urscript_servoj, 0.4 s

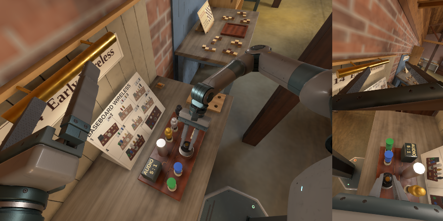R joints 54 58 -70 128 -101 65 -22, 457 -163 123, 3 49 -87, 100 -7 0, 31. L joints 82 45 -52 120 71 -39 -130, 632 34 617, 54 -84 -7, -76 -52 40, 128. Torso joints 831. Base. Camera 377 123 800, 30 -51 -81, -90 -42 -7
servoj([0.9478, 1.0106, -1.2220, 2.2368, -1.7565, 1.1302, -0.3789]) # right
rq_move(193) # right
servoj([1.4247, 0.7786, -0.9007, 2.0959, 1.2365, -0.6888, -2.2673]) # left
rq_move(0) # left
set_torso([0.831])
set_base([0.000, 0.000, 0.0000])

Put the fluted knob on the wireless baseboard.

servoj([0.9280, 1.0079, -1.2291, 2.2276, -1.7758, 1.1165, -0.3871]) # right
rq_move(213) # right
set_base([0.000, 0.000, -0.0001])
